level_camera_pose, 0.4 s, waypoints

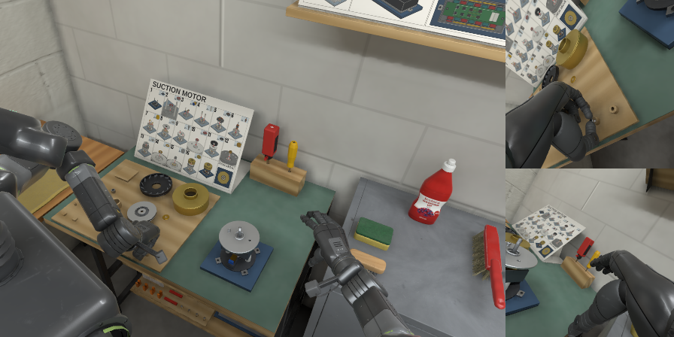R 194 716 579, -23 76 61, -16 -64 75, 96, tips 15 -12 123, 21 106 124, 4 106 125, -13 107 122, -28 104 102. L -248 848 618, -20 98 7, -35 0 -94, 0, tips 17 -35 106, 20 -54 108, 6 -44 67, -10 -41 60, -21 -40 54. Base. Camera 868, 4 64 77, 100 -7 0
R548679395477576561484436575096t500500500i500500500m500500500r500500500l500500500 L438712405480598507465500406000t500500500i500500500m500500500r500500500l500500500 B500500500

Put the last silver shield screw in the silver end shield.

R549679395477576561484436575096 L438711405481598507465500407000t501498498i500503498 B499500500
